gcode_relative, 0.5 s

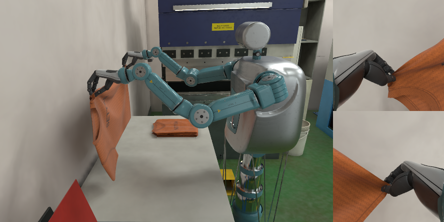R 733 -385 555, 65 -1 -76, 76 -2 65, 0, tips 16 34 125, 22 49 125, 7 49 125. L 745 227 556, 65 -2 -76, -76 2 -65, 1, tips 15 -33 125, 22 -49 125, 2 -49 126. Base. Camera 418 1170 811, 3 -94 -34, -100 -3 -3

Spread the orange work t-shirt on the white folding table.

T1 G91 G1 X35.1 Y-3.1 Z2.4 A-0.5 B-7.8 C0.1 S0.0
T2 G91 G1 X35.9 Y1.0 Z2.0 A0.1 B-7.5 C0.4 S0.0
